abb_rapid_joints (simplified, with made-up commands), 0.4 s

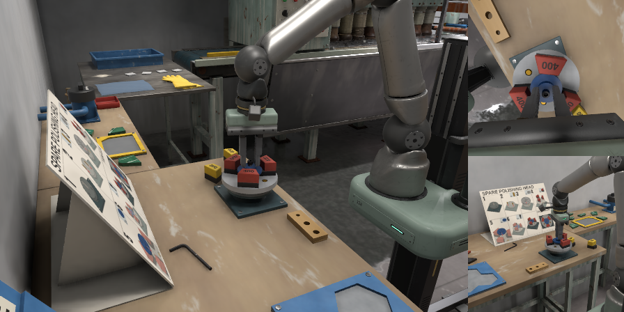R joints 26 13 22 110 -6 58 107, 480 -50 102, 0 0 -100, 95 -31 0, 22. Torso joints 432. Base. Camera 842 655 471, -38 -83 -41, -91 41 1
MoveAbsJ [25.5,13.2,21.9,109.9,-5.7,58.1,106.6], v10, fine, tool0;
g_MoveTo 21.6;
Set_torso [432.1];
Set_base [0.0,0.0,0.0];

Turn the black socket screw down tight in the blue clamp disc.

MoveAbsJ [25.3,13.1,21.6,109.9,-5.6,58.1,108.0], v10, fine, tool0;
g_MoveTo 0.0;
Set_base [0.1,0.0,0.0];
